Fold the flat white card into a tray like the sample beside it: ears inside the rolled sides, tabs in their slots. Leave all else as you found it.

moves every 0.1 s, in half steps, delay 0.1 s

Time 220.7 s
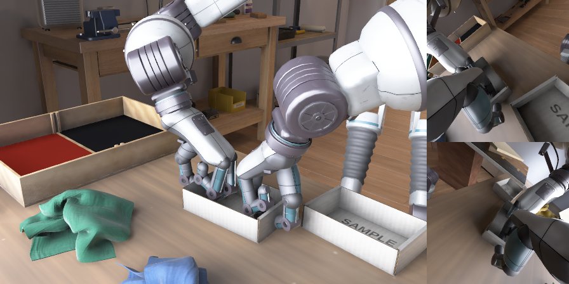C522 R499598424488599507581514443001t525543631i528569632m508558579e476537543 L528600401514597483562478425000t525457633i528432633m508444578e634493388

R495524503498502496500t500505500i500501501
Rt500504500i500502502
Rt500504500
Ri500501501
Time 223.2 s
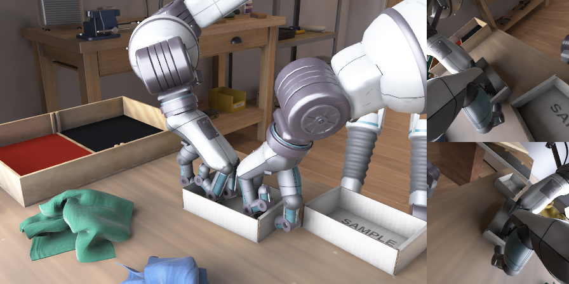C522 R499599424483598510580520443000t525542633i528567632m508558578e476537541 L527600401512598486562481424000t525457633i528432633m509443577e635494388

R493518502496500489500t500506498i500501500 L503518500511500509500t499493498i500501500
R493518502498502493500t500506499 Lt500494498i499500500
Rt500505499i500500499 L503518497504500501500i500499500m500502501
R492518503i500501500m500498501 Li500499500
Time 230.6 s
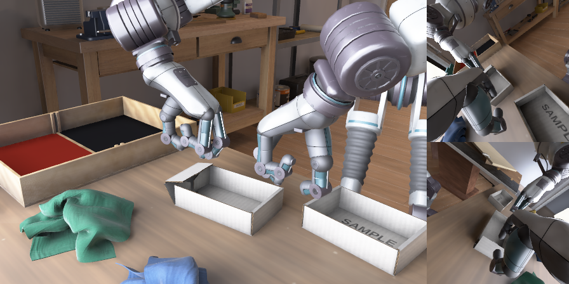C522 R493579429493600504581508443017t524532633i526585635m509554592e471527550 L533579396505600494566493426020t524470633i525413635m508445592e651487382

R456448536495500490500 L545448460508490506500
R469464527497500492500 L530462471505492504500
R487486512 L513486488
L501502498
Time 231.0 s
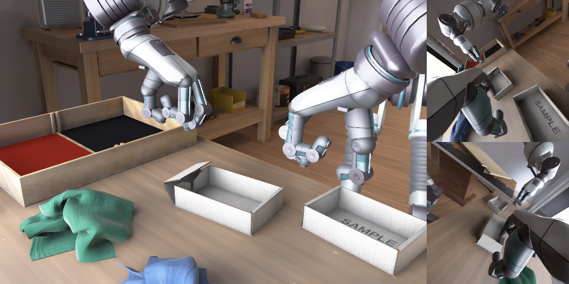C522 R485568436499600499582500443026t524526633i525590635m509554593e468518559 L542568388500600500572500430026t524474633i525410635m508445593e664484380

hold
Rt500501500i500499500 Li500501500
R500508500497500497500i500498500 L489510517
R496516502492500491500i500499500 L470520538498496499500t500497500i500503499m500500499
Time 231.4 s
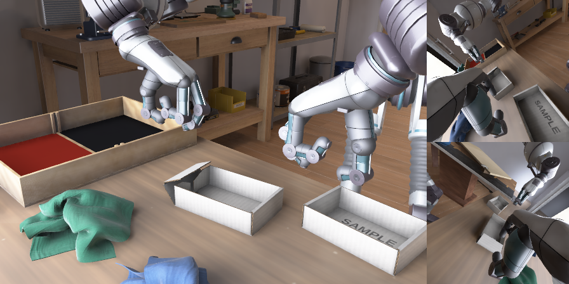C522 R485569436500600500582500443025t524527633i525590635m509554593e468518559 L541569388501600500572500430026t524474633i525410635m508445593e665484380

R493524502490500487500 L459528552495494496500t500498500i500502500m500501500
R492524501489500485500t500503499i500497499m500500499 L457528550495494496500t500495500i500505500m500501500e449488507
R493526502489500485500t500502500i500498500m500500501 L462530544495496496500m500500501e454492508
R494524500489500485500t500501500i500499500m499500500 L469532537497496497500t500496500i501505500e457502508
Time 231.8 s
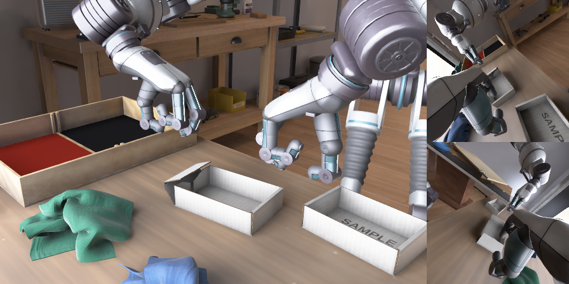C522 R484573436509599492581488443022t524528633i525587635m509554592e470521561 L533574398503600498574496433020t524471633i525414635m508446593e656483381

R497524500492500485500t500503500i500497499m500500499e509518508 L474536530498494496500i501505500m500499500
R496520499490500487500t500501500i500498500m499500500e508516506 L478536523497494497500t500497500i501505500
R494522500489500485500t500504500i500497500m500500501 L480538520497496497500i500504500
R497526503489500485500t500501500i500499500m500500501 L486542517497496497500t500497500
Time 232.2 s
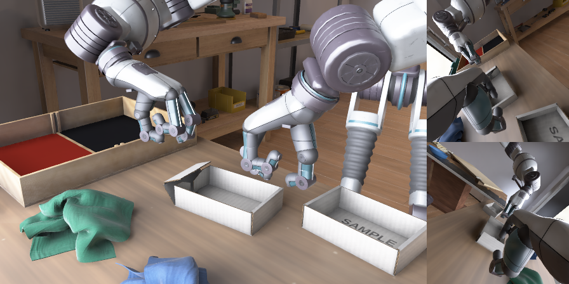C522 R483577435519597486580477444019t524530633i525585634m508554592e472524563 L528580403506600496576493436015t524467633i526419635m508445593e648484382

R497520500489500485500t500499500 L489540509t500497500
R497520500490500487500t500501500i500497500 L495542503t500497500i500501500
R499522502492500488500t500499500i500500501 L496542502t500499500i500500501
R499522502492502488500t500503500i500498500m500500498 L499538502t500499499i500503499m500500499
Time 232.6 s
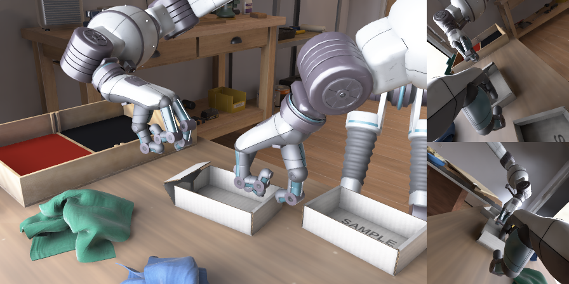C522 R483581436529593478576464447018t524531633i526584635m508554593e475531564 L526589406508600495577491437010t524464633i526421635m508445593e643488384

R500520500492502488500t500501500i500499500m501500500 L500534500t500499500i500501500m500501500
R501520498492500491500i500499500m500500501 L500530500t499500500
R504520495494500492500t500503499i500496499m500500499 L500522500t500497499i500503499m500500499
R507520495494500492500t500501500i500499500m499500500 L503520500t500494498i501506498m500499497
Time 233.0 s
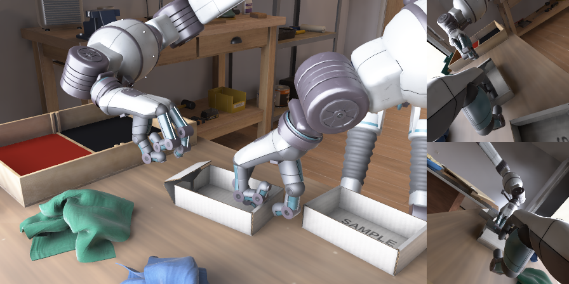C522 R483585435537589473572454448015t524533633i526582635m509554593e478536564 L525596406507600495577491437008t524463633i526423635m509446591e642492385

R507520495493500489500t500501500i500499500 Lt501492497i501508497m500500497
R505518494493500489500i500502501m500500501 L503514500t501493498i501507498m500500497
R506518492492500491500t500501500i500501500 Lt501494499m500500497
R509518492494500492500e512518489 Li501503499m500500497
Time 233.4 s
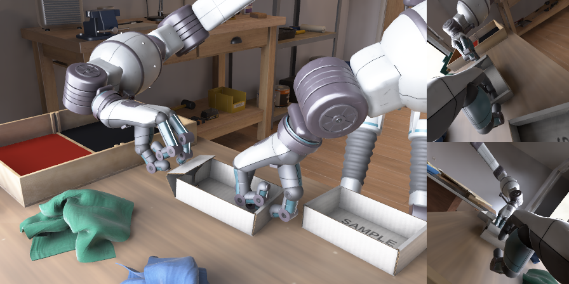C522 R485589434544584468568445451013t524534633i526581635m508554593e482542562 L525598406507600494577491437000t524458631i528431632m509445585e642493385

R508514494495500493500 L503510497501500498500t500493499i500503500m500500497
Ri500500501 L501514498500500497500i500504499m500500497
L503518500498500496500t500494498m500499497
L502520501498500496500t500493497i501505498
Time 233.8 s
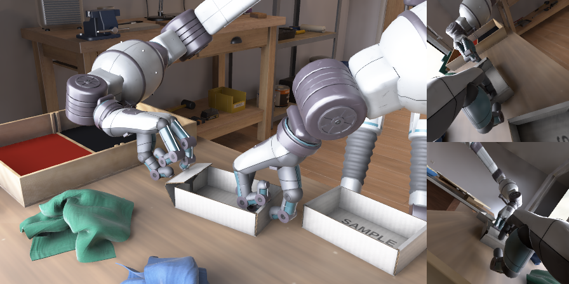C522 R487591433547581465566441453012t524535633i526581635m508554593e484545561 L526598406508599494577490437000t525456632i528432633m509444579e641494386

L503520500498500496500t500493498
hold
hold
R505504485500494500500
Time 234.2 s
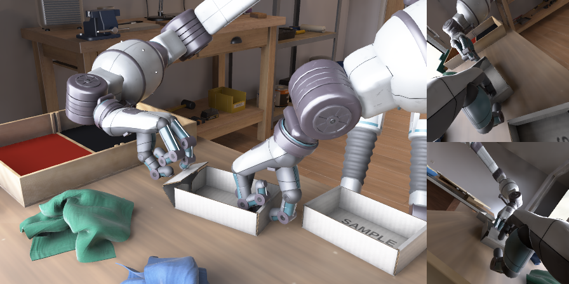C522 R487591433547581465566442453012t524535633i526581636m508554593e484545561 L526599406510599493577488437000t525456632i528432633m509443576e639493386

R509508474500490497500
R513508469500490497500
R518506473498490499500i500500499
R520502480498492499500
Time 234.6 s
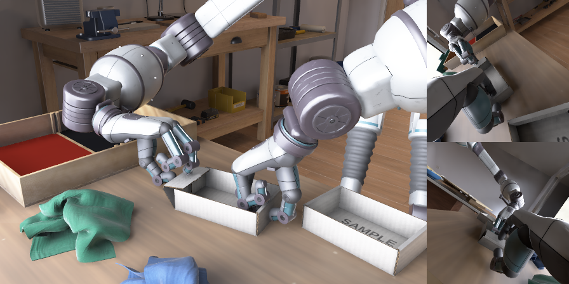C522 R489592429550580467568440457012t524535633i526581635m508554593e484547554 L526599406510599493577488437000t525456632i528432633m509443576e639493386

R521500484500498497500i499501500
R520498486
R521496484
R520496483
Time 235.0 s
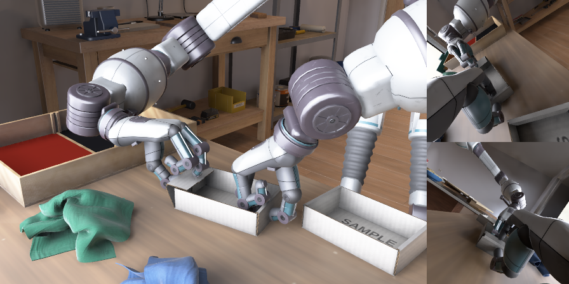C522 R494592426552579468568439459012t524535633i526581635m508554593e486549551 L526599406510599492577488437000t525456632i528432633m509443576e639493386

R516500485502500504500
R512506489508500515500e484482500
R511510491515500523500t499501501e475468502
R509512492518500528500
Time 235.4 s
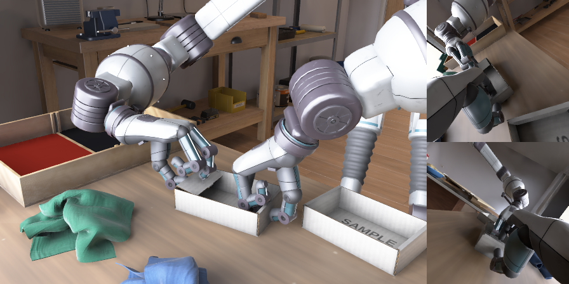C522 R496592424546584472572446457013t524534633i526581635m508554593e485548551 L526599406510599492577488437000t525456632i528433633m509443576e639493386

R509514492519500530500
R507514495518500531500t500503500
R504514498518500531500
R497514500518500528500t501504499
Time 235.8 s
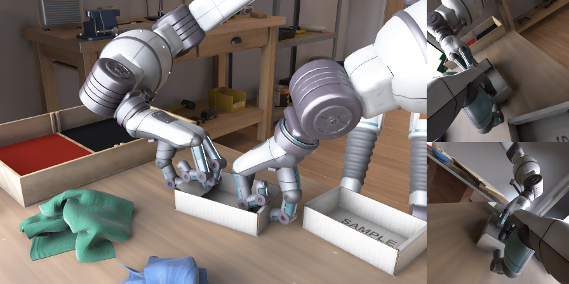C522 R496594424525595484582470451014t523533634i526582635m508554592e479541550 L526599406510599493577488437000t525456632i528433633m509443576e639493386

R493514502516500524500
R493512502508500515500t501502499
R496508502503500505500t500502498i500498499m500499500
Rt501504498i501495499m500500496
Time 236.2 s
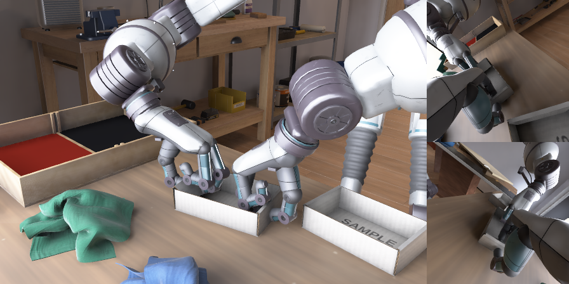C522 R495596424511599492585487449012t524536633i526582635m508555592e476536548 L526599406510599493577488437000t525456632i528433633m509443576e639493386

Rt501505498i501494498
Ri501496499
Rm500500496
R496504502502500501500t500505499i500498500
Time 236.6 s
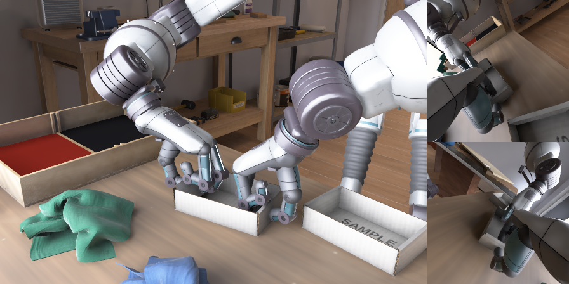C522 R495596424510599493585487449010t524537632i527578634m508556589e476536548 L526599406510599492577488437000t525456632i528433633m509443576e639493386

R496506502505496507500m500500496
R497506500508494512500t501507498i501495498m500500497
R497506500510494513500i501495498m500500497
R497506500510494513500t501509496i501493496m500500497
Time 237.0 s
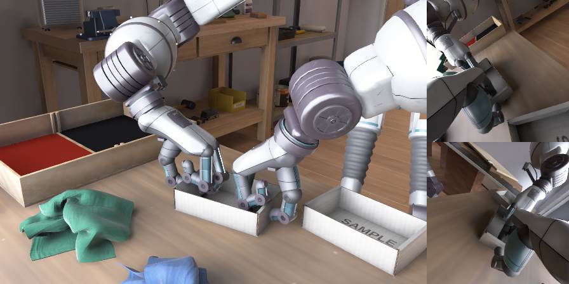C522 R495597424505600496587494451008t524539632i527576634m508558585e476535546 L526599406510599492577488437000t525456632i528433633m509443576e639493386

R497504500508494515500i500495498m500500497
R496504502507496511500t501509496i500495498m500499498
R494502500505500507500m500498498
R497502500502500504500t502511497i501494499
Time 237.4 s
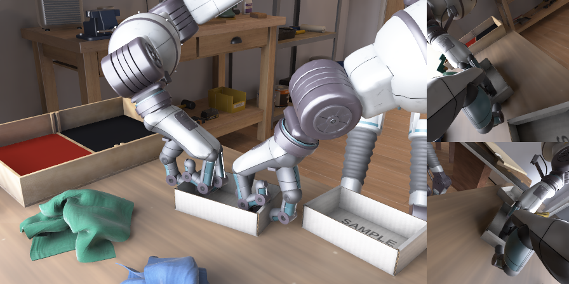C522 R494597425494600502589506455000t525544631i528570631m508558581e475534543 L526599406510599492577488437000t525456632i528433633m509443576e639493386

R498502499t501511497i501493499m500498498
hold
Rt501511496i501492498
Rt501512495
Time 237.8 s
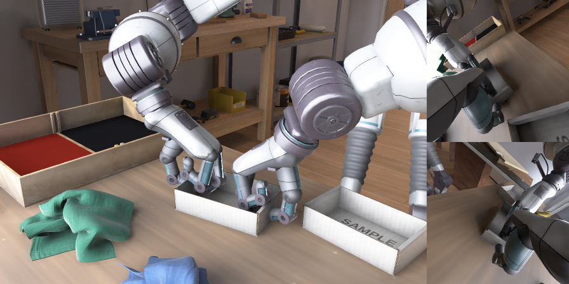C522 R494597425493600502589508455000t525546632i528569633m508556578e474534543 L526599406510599492577488437000t525456632i528433633m509443576e639493386

Rt502512495i502491497
hold
hold
R501510498503500503500
R501514498
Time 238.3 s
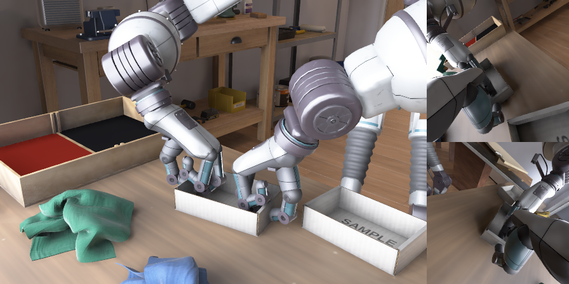C522 R493597425493600502589507455000t525546632i529569634m508556578e474534543 L526599406510599492577488437000t525456632i528433633m509443576e639493386

R501518498503500505500
R501522498503500505500
R500526500503500505500
R500528500t501512495i501490495 L500514500
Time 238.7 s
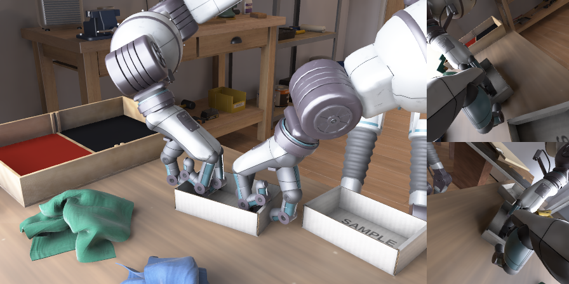C522 R493597425490599504588511454000t525546631i529569633m508556578e475534542 L526599406510599492577488437000t525456632i528433633m509443576e639493386

R500526500503498503500
R498522499
hold
hold
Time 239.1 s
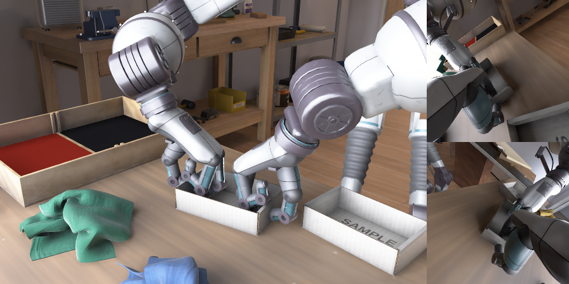C522 R494598425488599504588513455000t526545632i528568634m508557576e475534541 L526599406510599492577488437000t525457633i528433633m509443576e639493386

R497524500503500503500t500512495i501492495
R497528500t500510496i501493496
R499530502505500504500t500509497i501494497
R497530500t500509497i501496498
hold
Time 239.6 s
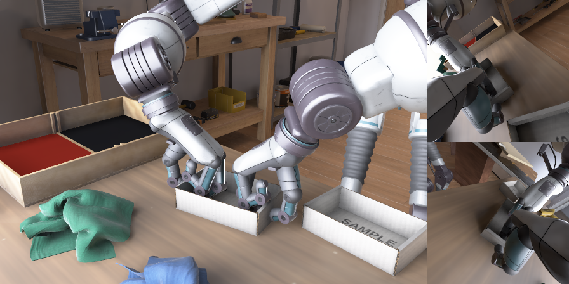C522 R494599425486599505588515455000t526544633i528567633m508557575e475534541 L526599406510599492577488437000t525457633i528433633m509443576e639493386

R497528500503500500500t499509497
Rt499508497i500497499
hold
hold
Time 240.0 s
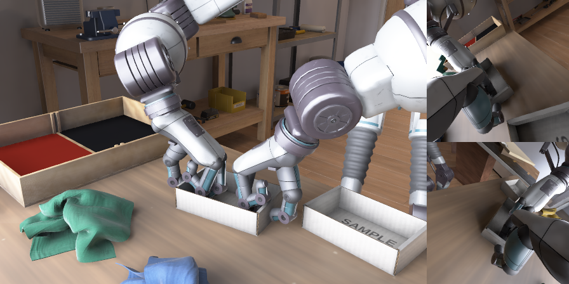C522 R494599425484599506588517456000t526544632i528568633m508556575e475534540 L526599406510599492577488437000t525457633i528433633m509443576e639493386

hold
hold
hold
Rt500508498
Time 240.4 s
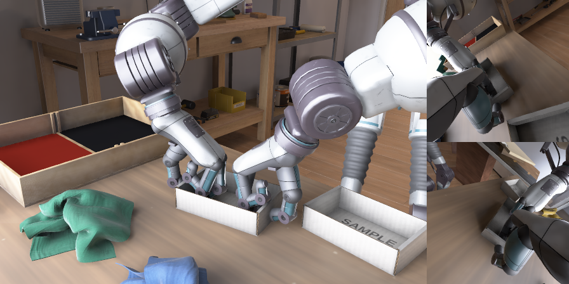C522 R494599425484599506588517456000t525544632i528568633m508556575e475534540 L526599406510599492577488437000t525457633i528433633m509443576e639493386

hold
hold
hold
hold
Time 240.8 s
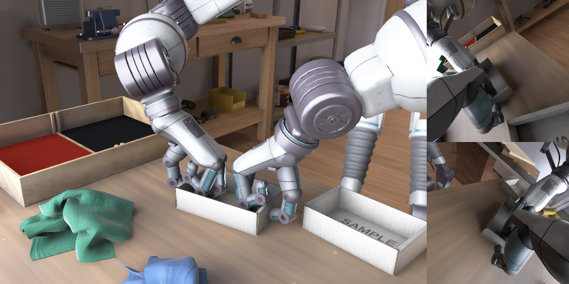C522 R494599425484599506588517456000t525544633i528567633m508556575e475534540 L526599406510599492577488437000t525457633i528433633m509443576e639493386

hold
R496522502t500505498i500499499m500500502
Rt500501500i500499500m500500501
R496518502t500499500i500501500
R496514502501502496500
R496508502500502494500t500500499i500502500
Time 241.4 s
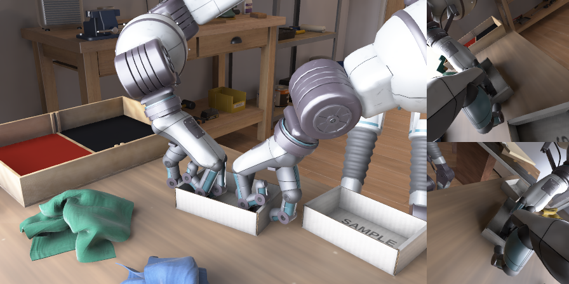C522 R494600425484599506588517456000t525542633i528567633m508557574e475534540 L526599406510599492577487437000t525457633i528433633m509443576e639493386

R496504502t500499499i500502500
R496498502498500496500t500496500i499506500m500499503
R497492500498500496500t499494501i498508501m500497509
R497488500498500496500t499495501i499508502m500498514
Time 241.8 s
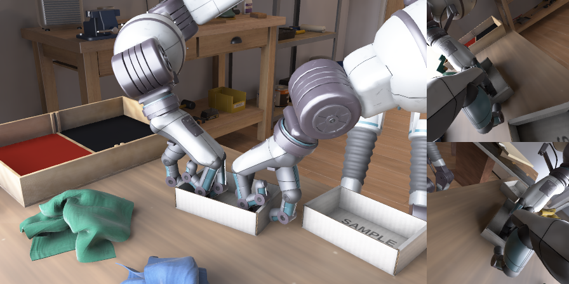C522 R494599425487599506588515455004t525539633i527572633m508556576e475534541 L526599406510599492577487437000t525457633i528433633m509443576e639493386

R497488500t499499501m500499516
R498494499t500502500m500501512
Rt500502500m500501511
Rm500502509
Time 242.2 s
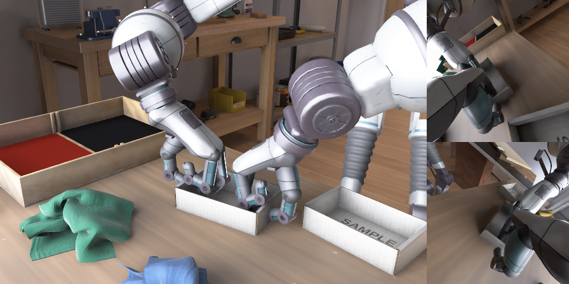C522 R494596426488599505589513455009t524537634i527578635m508554593e474533542 L526599406510599492577487437000t525457633i528433633m509443576e639493386

hold
R498502499m500501501 Lt500494498i501503499
R498490499m500499494 L503512500t500498499i500501499m500500501
R498476499e492484501 L503510500t500501500i500499500
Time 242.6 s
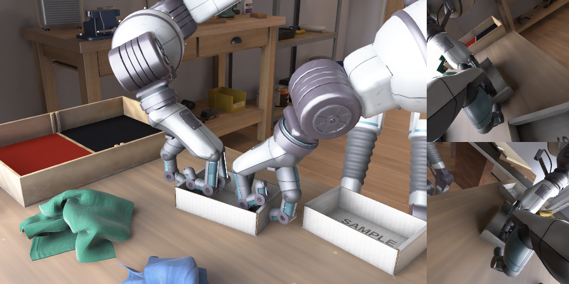C522 R494596425488599505589513455009t524538633i527578635m508556600e474533541 L526599406510599492577488437000t525457633i528433633m509443576e639493386

R498468499m500499495 L501506498
R500468500 L501500498t500501500i500499500m500500501
R502472501 L503494500t500501500i500499500
R497468503t500498500i499502500 L502488501t500503500i499495500m500501502
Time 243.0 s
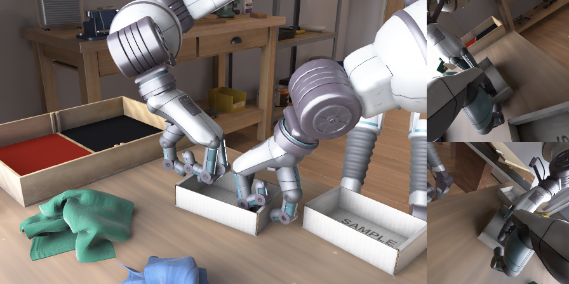C522 R494589425488599505589513455008t524538633i527578635m508555593e472530542 L526599406510599493577487437001t525458633i528432633m509443577e639493386

R482462511500500497500t500495500i499506500 L500482500t500508501i499490501m500500504
R463456521498500493500t500492500i499509500 L500478500t499506500i498491501m500503509
R453456528497500492500t500490501i499510500 L500472500t500503500i499494501m500501508
R453456531497500492500t500492501 L499466502t499499500m500500507
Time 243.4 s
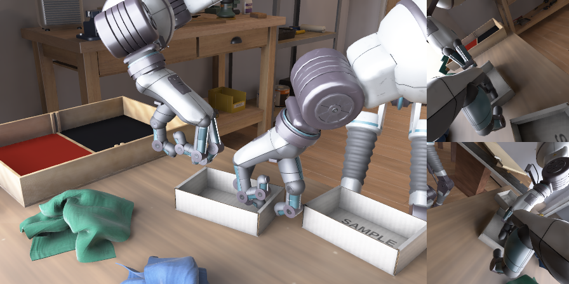C522 R490582427490599504589511455015t524533633i526584635m508555593e470526544 L526595406510599493577488437011t525465633i527423634m509444581e640490385

R454456529497500492500t500496500 L499458502t500498500i500499501m500500507
R454456529497500492500 L503456500t500501500i500496501
R454456529498500493500 L519454490503498503500t500506500i499493500m500501504
R457458526498500493500 L535454480503496505500t500509501i499491500
